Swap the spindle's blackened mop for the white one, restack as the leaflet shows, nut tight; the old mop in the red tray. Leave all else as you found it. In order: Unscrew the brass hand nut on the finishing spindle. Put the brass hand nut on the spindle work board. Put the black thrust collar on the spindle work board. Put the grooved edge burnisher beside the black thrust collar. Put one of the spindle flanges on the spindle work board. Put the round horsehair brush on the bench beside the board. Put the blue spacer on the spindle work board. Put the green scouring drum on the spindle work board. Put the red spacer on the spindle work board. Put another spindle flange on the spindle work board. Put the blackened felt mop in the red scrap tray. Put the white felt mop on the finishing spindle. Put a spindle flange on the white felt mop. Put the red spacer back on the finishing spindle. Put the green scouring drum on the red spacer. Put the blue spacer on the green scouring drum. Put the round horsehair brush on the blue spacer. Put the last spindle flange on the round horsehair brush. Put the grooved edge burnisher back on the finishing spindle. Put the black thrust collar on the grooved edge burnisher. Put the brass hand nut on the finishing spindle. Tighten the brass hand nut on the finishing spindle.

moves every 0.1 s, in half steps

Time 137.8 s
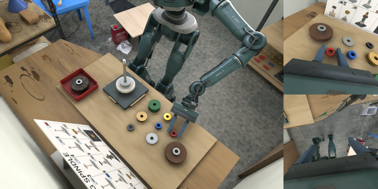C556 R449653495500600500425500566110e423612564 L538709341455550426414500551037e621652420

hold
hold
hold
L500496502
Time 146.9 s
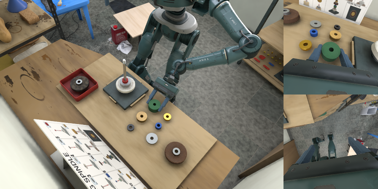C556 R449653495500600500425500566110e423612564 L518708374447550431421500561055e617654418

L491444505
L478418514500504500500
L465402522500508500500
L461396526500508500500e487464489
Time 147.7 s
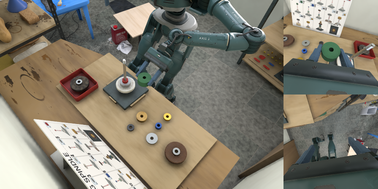C556 R449653495500600500425500566110e423613564 L504668384441550437427500569055e613643414

L457396529500508502500
L448406535500508500500
L439424540500506500500
L435452545
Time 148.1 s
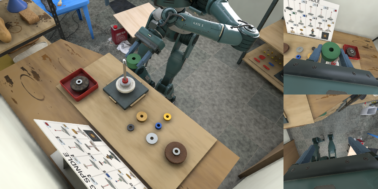C556 R449653495500600500425500566110e423612564 L494652391438550440431500572055e602636411

L437484545
L454512531
L476528515
L493522505
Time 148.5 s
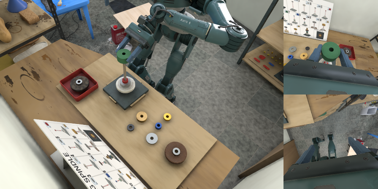C556 R449653495500600500425500566110e423612564 L484652397438550440431500572055e590636409

L498510504500502500500
hold
hold
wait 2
L500502500
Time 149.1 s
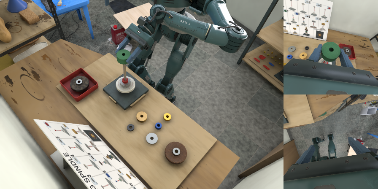C556 R449653495500600500425500566110e423612564 L484653398437550441431500573055e590636409

L500506500
L500510500
L500512500
L500512500
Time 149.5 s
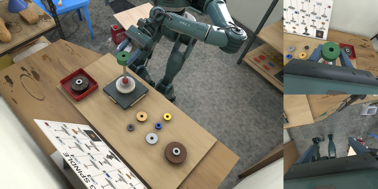C556 R449653495500600500425500566110e423612564 L484656398437550441431500573055e590637409

L500512500
L500512500
L502510500
L502510500
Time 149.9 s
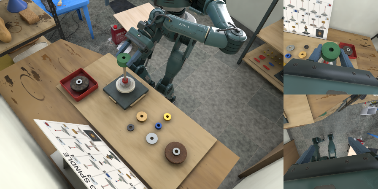C556 R449653495500600500425500566110e423612564 L484658398437550441431500573055e590638409

L500510500
L500512500
L500510502
L500506500
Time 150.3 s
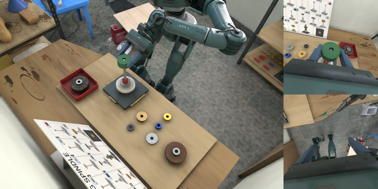C556 R449653495500600500425500566110e423612564 L484660398437550441431500573055e590639409

hold
L500500500
hold
Re498492500 L500506500
L500526500
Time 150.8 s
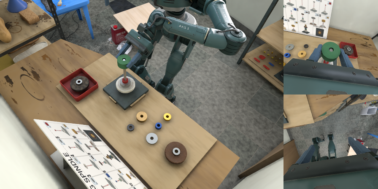C556 R449653495500600500425500566110e423612564 L484661398437550441431500573055e590639409

L500550500
L500580500
L500590500
L500586502
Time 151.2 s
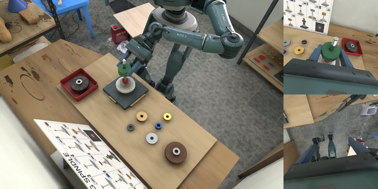C556 R449653495500600500425500566110e423612564 L484676398437550440431500572055e591646409

L500568502
L500546500
L500528500
hold
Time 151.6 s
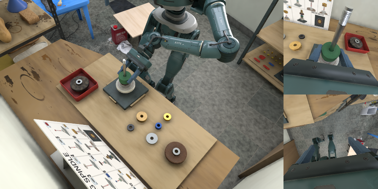C556 R449653495500600500425500566110e423612564 L484687398437550440431500573055e590651410

L502502500
hold
hold
L500502500500500500510
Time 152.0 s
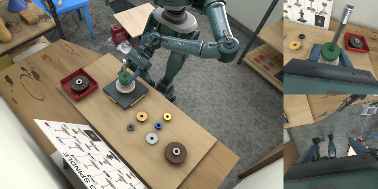C556 R449653495500600500425500566110e423612564 L484687398437550440431500573055e590651410

L500502500500500500506
hold
hold
L506498505500500500517
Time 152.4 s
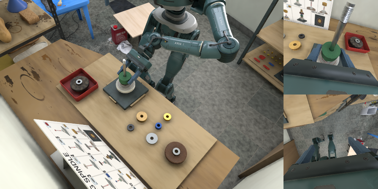C556 R449653495500600500425500566110e423612564 L484687398437550440431500573061e590651410

L522494517
L543490527
L559490531
L568496518500498500500
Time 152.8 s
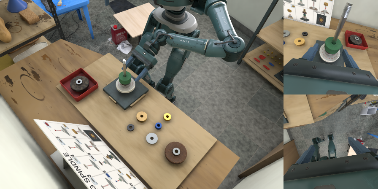C556 R449653495500600500425500566110e423612564 L492685402437550440431500573078e597651411

L570512486500494500500
L564524453500492500472
L554530427500490500500
L550532411500490500500
